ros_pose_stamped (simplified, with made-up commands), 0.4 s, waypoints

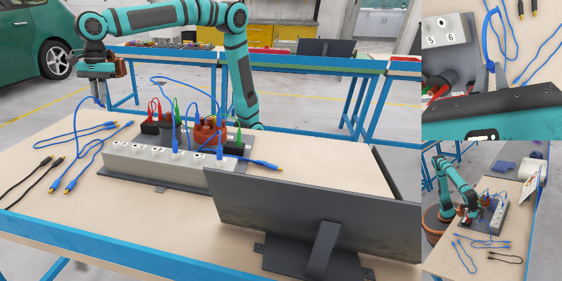R 675 -400 179, 17 3 -98, 16 -99 0, 14. Base. Camera 1303 219 485, -81 -29 -50, -34 94 0
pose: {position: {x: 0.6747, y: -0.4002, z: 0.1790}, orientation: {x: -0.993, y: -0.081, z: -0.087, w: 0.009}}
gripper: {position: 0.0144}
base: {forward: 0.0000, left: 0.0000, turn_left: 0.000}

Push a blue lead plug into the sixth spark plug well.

pose: {position: {x: 0.7482, y: -0.3101, z: 0.1792}, orientation: {x: -0.925, y: -0.166, z: -0.336, w: 0.062}}
gripper: {position: 0.0003}
base: {forward: 0.0000, left: 0.0001, turn_left: 0.000}
